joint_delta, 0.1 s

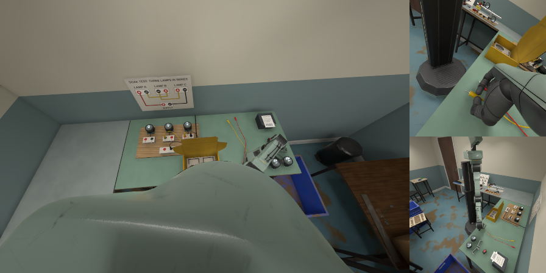R joints 28 30 48 13 -108 -140, 482 -200 27, -9 -15 -98, -44 90 -9, 0, tips 23 42 129, 25 66 131, 9 54 77, -14 51 68. Torso joints 787. Base. Camera 94 20 950, 48 15 -86, 31 -95 0

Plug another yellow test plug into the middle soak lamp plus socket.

R506463598508491514501t500507497i501493496m500500500r500500500 B500500500
